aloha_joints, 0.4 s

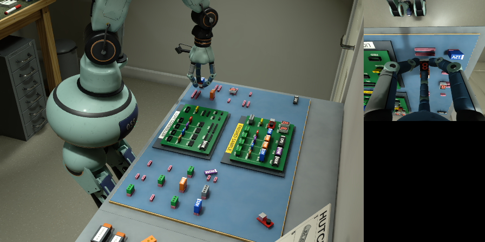R joints -34 11 132 -14 34 -14, 267 173 928, -1 -7 -100, 51 86 -7, 20, tips 0 -19 146, 15 9 146, -16 9 146. Torso joints 269. Base. Camera 677 -1129 1684, -29 78 -56, 94 35 1
[-0.591, 0.187, 2.312, -0.242, 0.587, -0.244, 0.14, 0.000, -0.019, 0.146, 0.015, 0.009, 0.146, -0.016, 0.009, 0.146, 0.269, 0.000, 0.000, 0.000]

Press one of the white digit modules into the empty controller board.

[-0.290, 0.204, 2.226, -0.087, 0.595, -0.688, 0.04, 0.000, -0.011, 0.143, 0.005, 0.003, 0.141, -0.006, 0.004, 0.141, 0.269, 0.000, 0.000, 0.000]
